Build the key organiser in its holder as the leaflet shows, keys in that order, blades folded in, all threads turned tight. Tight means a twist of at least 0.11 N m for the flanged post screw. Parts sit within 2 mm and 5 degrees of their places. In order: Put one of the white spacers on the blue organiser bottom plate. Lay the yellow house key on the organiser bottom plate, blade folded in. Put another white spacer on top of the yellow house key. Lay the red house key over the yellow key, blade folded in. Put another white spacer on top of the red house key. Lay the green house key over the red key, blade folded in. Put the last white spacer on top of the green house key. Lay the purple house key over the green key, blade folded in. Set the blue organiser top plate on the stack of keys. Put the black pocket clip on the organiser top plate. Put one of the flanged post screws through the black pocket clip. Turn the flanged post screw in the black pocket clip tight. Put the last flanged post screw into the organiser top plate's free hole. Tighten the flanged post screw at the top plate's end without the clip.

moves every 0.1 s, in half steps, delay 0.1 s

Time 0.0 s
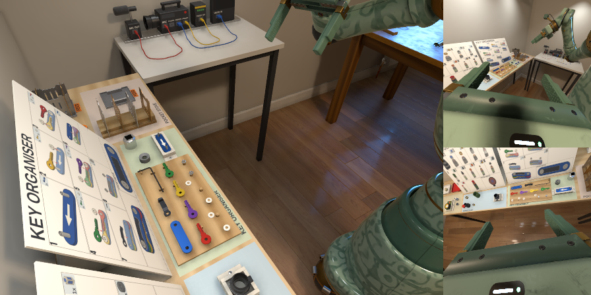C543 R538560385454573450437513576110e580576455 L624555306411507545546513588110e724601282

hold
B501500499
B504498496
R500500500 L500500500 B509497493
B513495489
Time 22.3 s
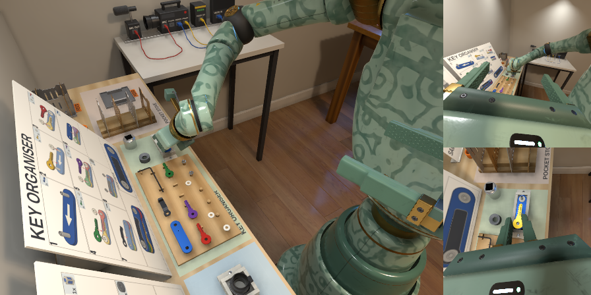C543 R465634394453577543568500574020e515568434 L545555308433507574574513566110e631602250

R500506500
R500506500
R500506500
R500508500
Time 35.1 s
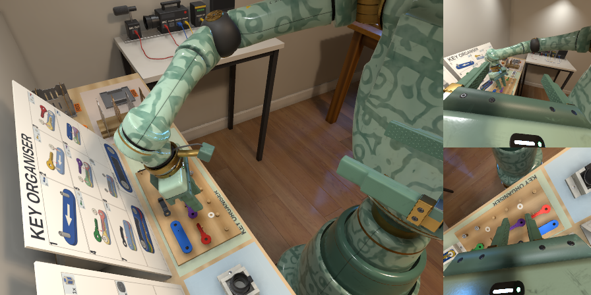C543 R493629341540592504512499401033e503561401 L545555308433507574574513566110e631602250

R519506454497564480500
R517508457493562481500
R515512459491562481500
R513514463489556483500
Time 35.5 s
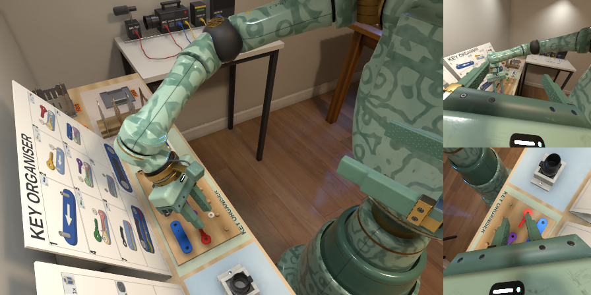C543 R497631331550585480464499407033e505564402 L545555308433507574574513566110e631602250

R510514469489544485500
R507514481493530490500
R503512492496516496500
R502506496
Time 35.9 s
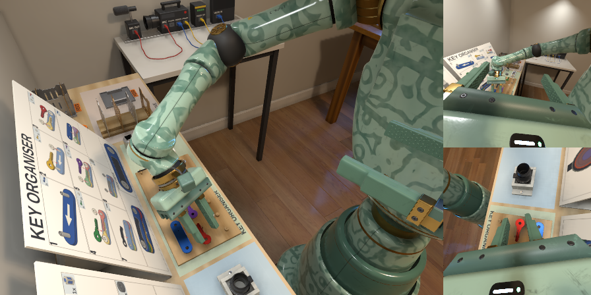C543 R499634324549577459435500424033e507569406 L545555308433507574574513566110e631602250

hold
hold
hold
R500504502
R500508502
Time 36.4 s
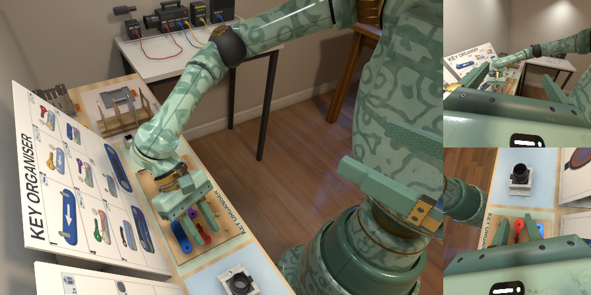C543 R499635323548576457433500426033e507570407 L545555308433507574574513566110e631602250

R500512500
R500514500
R500512500
R500506500500500500483
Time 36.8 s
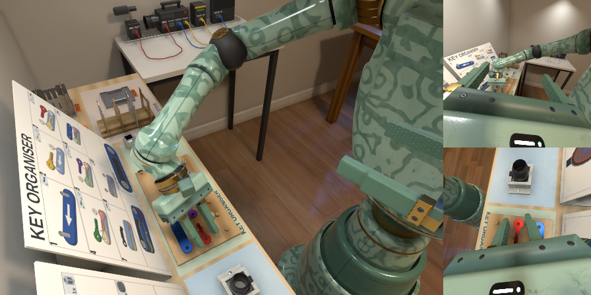C543 R499637323548576457433500425033e508571406 L545555308433507574574513566110e631602250

R500502500
hold
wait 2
R502496500500500500494
R500492502
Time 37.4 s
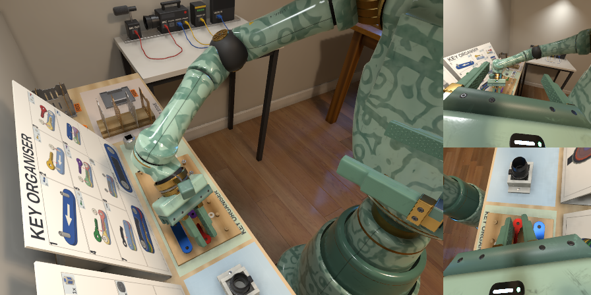C543 R499638323548576457433500425020e508572405 L545555308433507574574513566110e631602250

R498484504502496502500
R499476510502490504500
R494474523505476508500
R489474535507462514500
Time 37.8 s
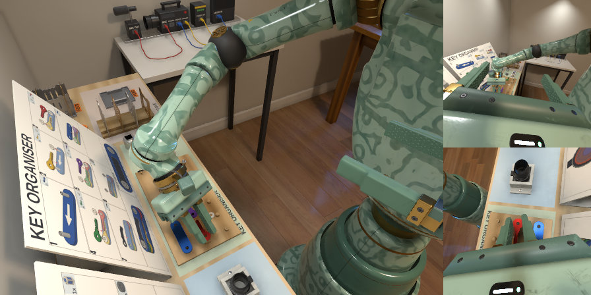C543 R498635324548577459436499423020e507570406 L545555308433507574574513566110e631602250

R485478545509450517500
R482482554512442521500
R478488558510438523500
R478490558506438524500
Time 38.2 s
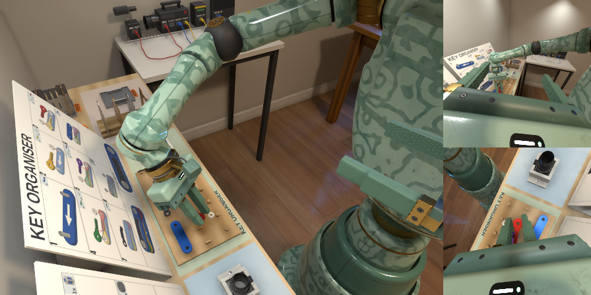C543 R495631334548586481467498406020e505564404 L545555308433507574574513566110e631602250

R476492560504438522500
R477492562502434520500
R475494562499434516500
R475496562499434514500
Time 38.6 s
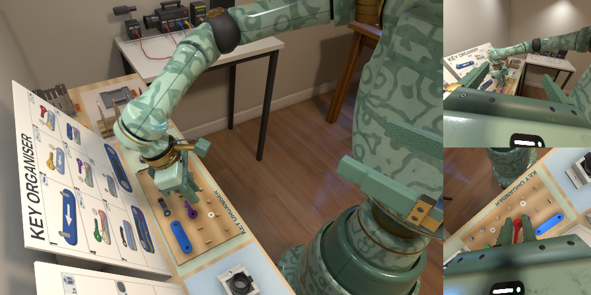C543 R490629347536593503514498401020e504561407 L545555308433507574574513566110e631602250

R475496562499436510500
R472496560499436508500
R472496560498434504500
R473496562500434502500
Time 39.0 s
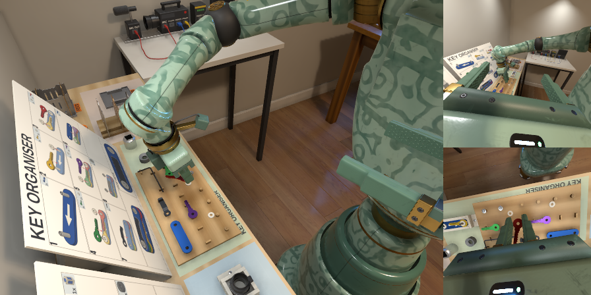C543 R484628360523596516560500420020e504560414 L545555308433507574574513566110e631602250

R471498562504434500500
R470498560506434498500
R472498558510436497500
R470498558512436497500
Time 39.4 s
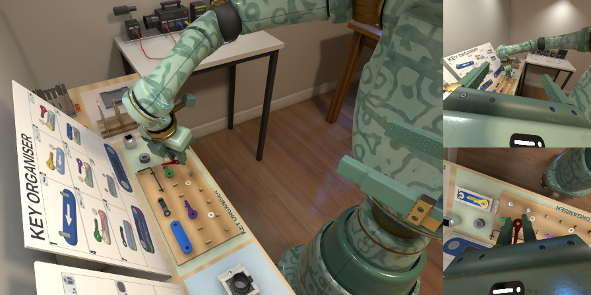C543 R477628374512596527591500459020e506560421 L545555308433507574574513566110e631602250

R470498556516436499500
R472498554518436501500
R472500554520436502500
R472502552523438506500
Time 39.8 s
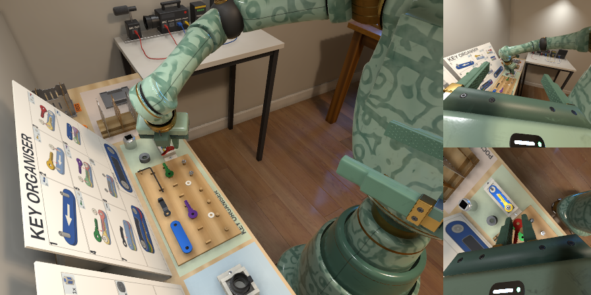C543 R471627386497592540600500507020e508560426 L545555308433507574574513566110e631602250

R474504552523440508500
R474506552521440510500
R475510546519444513500
R479512538517452513500
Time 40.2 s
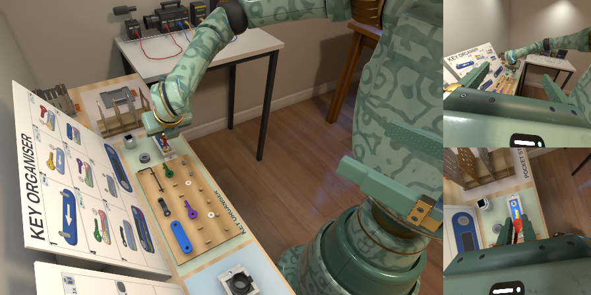C543 R465629398472584547586501551020e512561434 L545555308433507574574513566110e631602250

R486514527513466509500
R493514515508478505500
R498512506
R500508502
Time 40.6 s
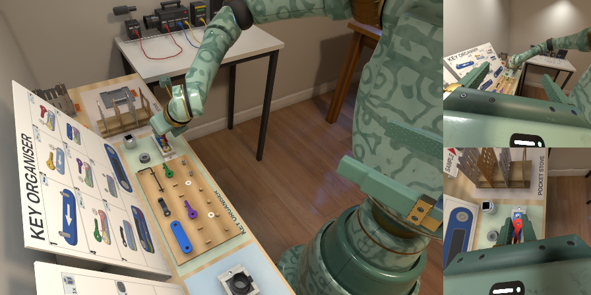C543 R461632404453577544569500573020e515561439 L545555308433507574574513566110e631602250

hold
R500502500
hold
hold
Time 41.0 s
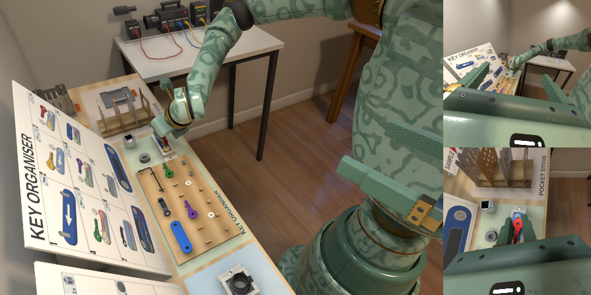C543 R461633404453576544568500573020e516561439 L545555308433507574574513566110e631602250

R496498504
R493500511
R489500513500498500500
R487502513
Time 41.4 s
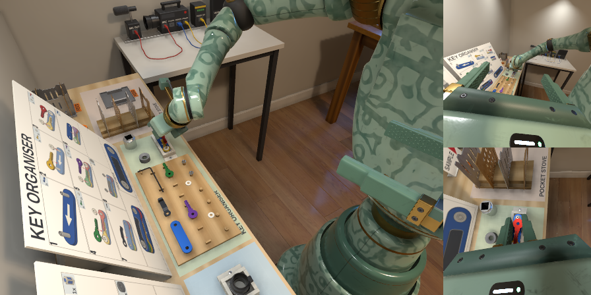C543 R460633405453576544568500573020e516561440 L545555308433507574574513566110e631602250

R489502511
R494502506
R498500504
R500502502
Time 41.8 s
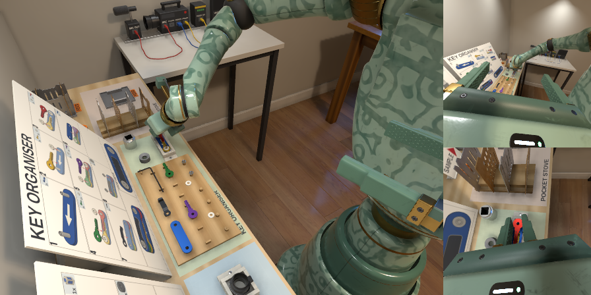C543 R458634407453576544568499574020e516561440 L545555308433507574574513566110e631602250

R500502500
R500502500
R500502500
R500504500
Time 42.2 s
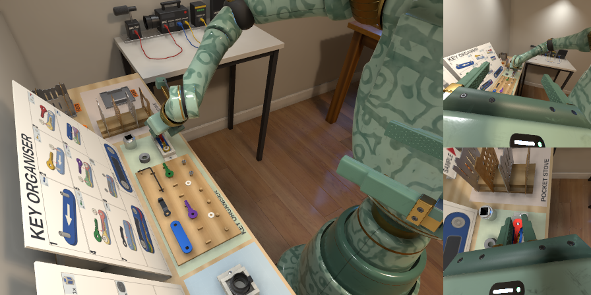C543 R458634407453576544568500574020e516561440 L545555308433507574574513566110e631602250

R500506500
R500508500
R502508500
R502508500
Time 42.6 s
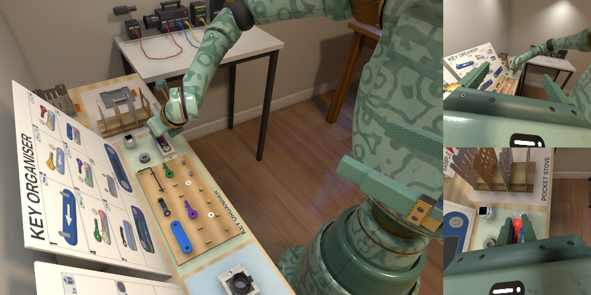C543 R458636407453576544568499574020e516562440 L545555308433507574574513566110e631602250

R500506500
hold
hold
R500502500500500500510
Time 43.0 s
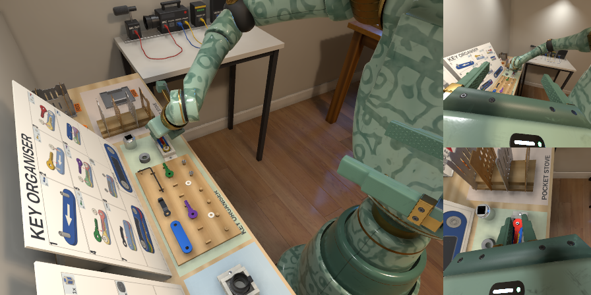C543 R458637407452576544568500574020e516562439 L545555308433507574574513566110e631602250

R500502500500500500508
hold
hold
R502496500
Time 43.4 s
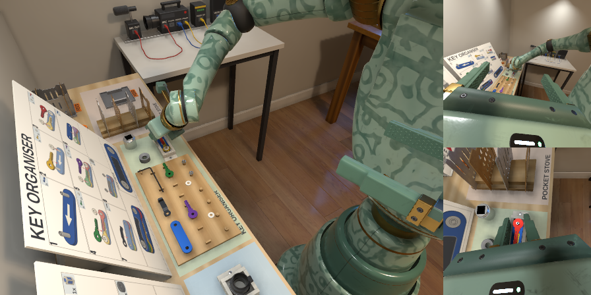C543 R458637407453576544568499574028e516562439 L545555308433507574574513566110e631602250

R502492500
R502488498
R504482494498498500500
R509474485
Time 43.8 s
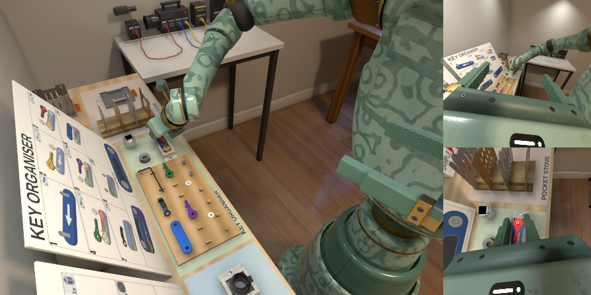C543 R458636407452576544567500574028e516562440 L545555308433507574574513566110e631602250

R522474466500494500500
R534478445500488500497
R545484426500484498500
R552488414500482498500e483512465
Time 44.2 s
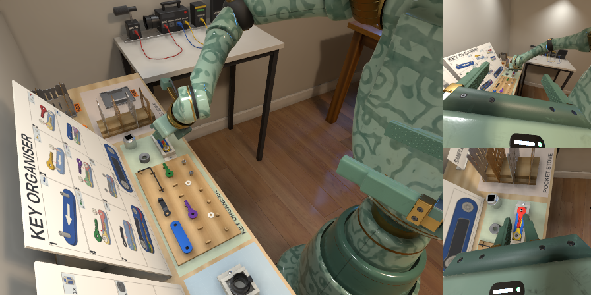C543 R464630398450577540562500578025e516561440 L545555308433507574574513566110e631602250

R557490407500482498500
R557490405500480498500
R557496405500480498500
R557502405500482500500
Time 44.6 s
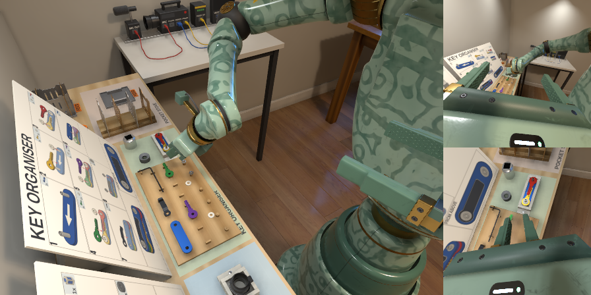C543 R476628377445577532550500587025e512565431 L545555308433507574574513566110e631602250

R557510405500482500500
R555514408500480498500
R557516409500480498500
R556516412498482498500
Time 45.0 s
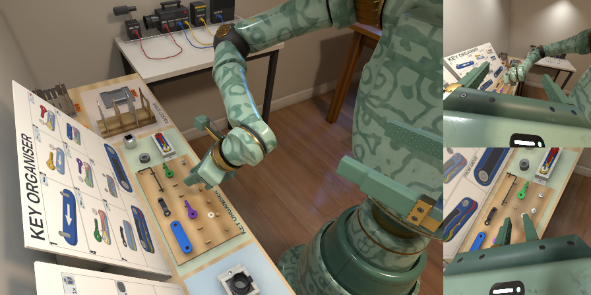C543 R488630357442578524537499593025e510572417 L545555308433507574574513566110e631602250

R546516424498484498500
R534516443500488500500
R520512468500492500500
R509508487
